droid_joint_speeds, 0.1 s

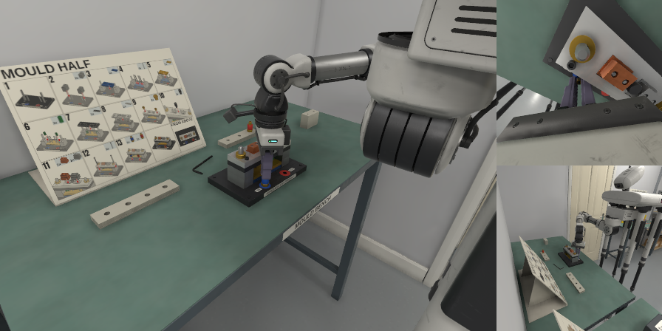R joints 83 96 -91 144 -87 84 12, 522 -52 53, -1 0 -100, 77 -64 -1, 9. Torso joints 673. Base. Camera 138 403 418, 60 -62 -51, -70 -71 4

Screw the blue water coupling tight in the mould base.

[-0.05, 0.11, -0.03, 0.02, -0.02, -0.08, 2.24, 1.00, 0.000, 0.000, 0.000, 0.00]
